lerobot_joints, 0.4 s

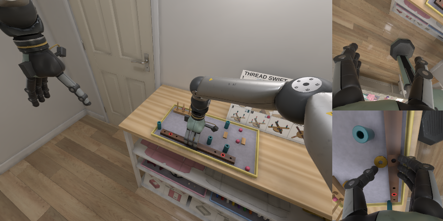R joints 100 7 -120 65 -67 21 -9, 630 -70 40, -1 0 -100, -93 36 1, 45, tips 0 -32 145, 23 31 147, 0 31 147, -23 31 147. L joints -15 143 25 103 -76 49 -141, 469 368 355, 0 0 -100, 0 -100 0, 126, tips 0 76 145, 23 -74 147, 0 -74 147, -23 -74 147. Torso joints 728. Base. Camera 139 12 615, 77 9 -64, 11 -99 0
{"right_j1.pos": 99.7, "right_j2.pos": 6.5, "right_j3.pos": -119.8, "right_j4.pos": 64.7, "right_j5.pos": -67.4, "right_j6.pos": 20.9, "right_j7.pos": -9.1, "right_grip.pos": 36, "right_thumb_x.pos": 0.0, "right_thumb_y.pos": -31.8, "right_thumb_z.pos": 144.5, "right_index_x.pos": 23.0, "right_index_y.pos": 31.1, "right_index_z.pos": 146.5, "right_middle_x.pos": 0.0, "right_middle_y.pos": 30.9, "right_middle_z.pos": 146.5, "right_ring_x.pos": -23.0, "right_ring_y.pos": 30.7, "right_ring_z.pos": 146.5, "left_j1.pos": -15.0, "left_j2.pos": 143.1, "left_j3.pos": 24.9, "left_j4.pos": 102.8, "left_j5.pos": -75.6, "left_j6.pos": 49.0, "left_j7.pos": -141.1, "left_grip.pos": 100, "left_thumb_x.pos": 0.0, "left_thumb_y.pos": 75.7, "left_thumb_z.pos": 144.9, "left_index_x.pos": 23.0, "left_index_y.pos": -74.1, "left_index_z.pos": 146.5, "left_middle_x.pos": 0.0, "left_middle_y.pos": -74.1, "left_middle_z.pos": 146.5, "left_ring_x.pos": -23.0, "left_ring_y.pos": -74.1, "left_ring_z.pos": 146.5, "t1.pos": 728.2, "forward.pos": 0.0, "left.pos": 0.0, "turn_left.pos": 0.0}

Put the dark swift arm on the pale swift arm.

{"right_j1.pos": 100.4, "right_j2.pos": 5.6, "right_j3.pos": -120.1, "right_j4.pos": 62.6, "right_j5.pos": -68.2, "right_j6.pos": 22.2, "right_j7.pos": -10.4, "right_grip.pos": 34, "right_thumb_x.pos": 0.0, "right_thumb_y.pos": -32.5, "right_thumb_z.pos": 144.4, "right_index_x.pos": 23.0, "right_index_y.pos": 30.0, "right_index_z.pos": 146.5, "right_middle_x.pos": 0.0, "right_middle_y.pos": 29.1, "right_middle_z.pos": 146.5, "right_ring_x.pos": -23.0, "right_ring_y.pos": 29.4, "right_ring_z.pos": 146.5, "left_j1.pos": -14.8, "left_j2.pos": 143.1, "left_j3.pos": 24.9, "left_j4.pos": 102.9, "left_j5.pos": -75.7, "left_j6.pos": 49.1, "left_j7.pos": -141.2, "left_grip.pos": 100, "left_thumb_x.pos": 0.0, "left_thumb_y.pos": 75.7, "left_thumb_z.pos": 144.9, "left_index_x.pos": 23.0, "left_index_y.pos": -74.1, "left_index_z.pos": 146.5, "left_middle_x.pos": 0.0, "left_middle_y.pos": -74.1, "left_middle_z.pos": 146.5, "left_ring_x.pos": -23.0, "left_ring_y.pos": -74.1, "left_ring_z.pos": 146.5, "t1.pos": 728.1, "forward.pos": 0.0, "left.pos": 0.0, "turn_left.pos": 0.0}
